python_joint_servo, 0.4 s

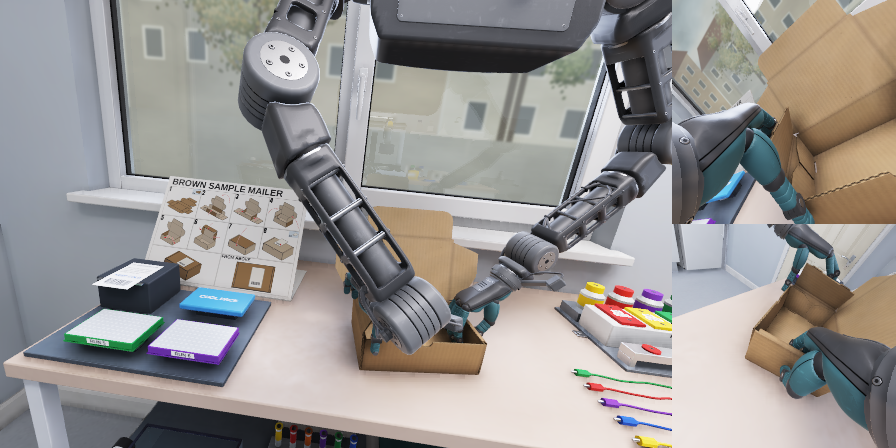R joints 16 44 -115 96 -11 -13 21, -33 -124 848, -10 -3 -99, -14 99 -1, 4, tips 20 57 112, 25 75 125, 3 76 131, -14 76 123. L joints -43 10 -66 57 76 97 -35, -85 114 915, 48 18 -86, -82 -27 -51, 96, tips 17 31 114, 21 -87 128, 4 -83 126, -12 -92 122. Torso joints 667. Base. Camera -611 145 1230, 96 7 -27, 10 -99 9
right.servo_j([0.286, 0.764, -2.010, 1.670, -0.185, -0.225, 0.366])
right.gripper.move(0.004)
right.move_thumb(0.020, 0.057, 0.112)
right.move_index(0.025, 0.075, 0.125)
right.move_middle(0.003, 0.076, 0.131)
right.move_ring(-0.014, 0.076, 0.123)
left.servo_j([-0.751, 0.179, -1.160, 0.992, 1.327, 1.687, -0.606])
left.gripper.move(0.096)
left.move_thumb(0.017, 0.031, 0.114)
left.move_index(0.021, -0.087, 0.128)
left.move_middle(0.004, -0.083, 0.126)
left.move_ring(-0.012, -0.092, 0.122)
torso.move(0.667)
base.move(0.000, 0.000, 0.000)

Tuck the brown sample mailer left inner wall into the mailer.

right.servo_j([0.282, 0.751, -2.009, 1.655, -0.180, -0.246, 0.369])
right.gripper.move(0.000)
right.move_thumb(0.023, 0.076, 0.097)
right.move_index(0.023, 0.060, 0.122)
right.move_middle(0.003, 0.068, 0.129)
right.move_ring(-0.014, 0.071, 0.122)
left.servo_j([-0.735, 0.349, -1.220, 1.219, 1.316, 1.419, -0.797])
left.move_thumb(0.018, 0.031, 0.114)
left.move_index(0.022, -0.087, 0.128)
left.move_middle(0.004, -0.084, 0.126)
left.move_ring(-0.012, -0.093, 0.122)
